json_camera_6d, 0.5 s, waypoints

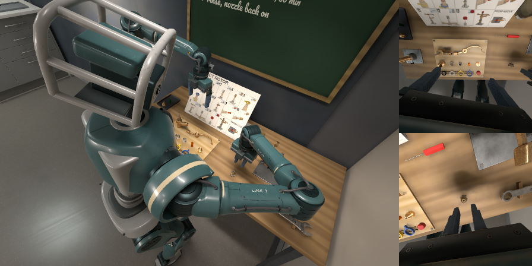R 190 140 886, -6 67 74, 73 53 -42, 26. L -4 -166 902, -7 68 73, 65 59 -48, 110. Base. Camera 850, 7 -68 -73
{"right": {"position": [0.190, 0.140, 0.886], "rotation": [0.679, -0.517, 0.521, 0.732, 0.533, -0.425], "gripper": 0.026}, "left": {"position": [-0.004, -0.166, 0.902], "rotation": [0.756, -0.440, 0.484, 0.650, 0.589, -0.480], "gripper": 0.110}, "base": [0.000, 0.000, 0.000]}

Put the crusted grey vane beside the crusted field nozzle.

{"right": {"position": [0.294, 0.078, 0.829], "rotation": [0.848, -0.355, 0.394, 0.526, 0.648, -0.550], "gripper": 0.026}, "left": {"position": [-0.004, -0.166, 0.902], "rotation": [0.756, -0.441, 0.483, 0.650, 0.589, -0.480], "gripper": 0.110}, "base": [0.000, 0.000, 0.000]}
